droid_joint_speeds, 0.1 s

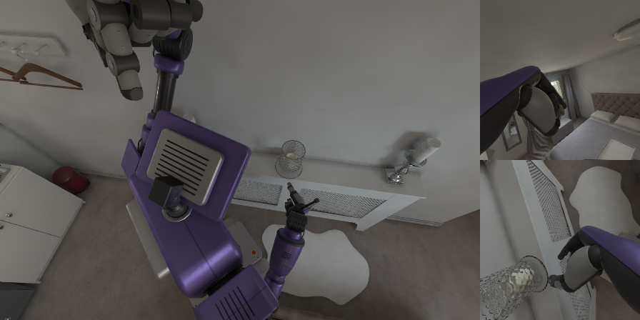R joints 6 9 -23 128 19 -88 132, 635 -42 48, 40 86 -31, 28 -44 -85, 39, tips 26 37 217, 27 127 219, 11 77 130, -17 70 115, -38 69 104. L joints 142 15 -38 80 -58 63 -133, 109 -91 1170, -27 -70 -66, -27 71 -65, 0, tips 37 -77 140, 30 -84 218, 11 -76 130, -17 -70 116, -39 -68 105. Torso joints 558. Camera 97 -344 1336, 26 45 -85, 82 -57 -5

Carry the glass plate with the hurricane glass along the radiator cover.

[0.00, -0.01, -0.01, 0.00, -0.01, -0.01, 0.00, 0.77, 0.000, 0.000, 0.000, 0.000, 0.000, 0.000, 0.000, 0.000, 0.000, 0.000, 0.000, 0.000, 0.000, 0.000, 0.000, -0.34, -0.15, -0.16, -0.17, 0.34, -0.34, -0.35, 1.00, 0.000, 0.000, 0.000, 0.000, 0.000, 0.000, 0.000, 0.000, 0.000, 0.000, 0.000, 0.000, 0.000, 0.000, 0.000, 0.000]
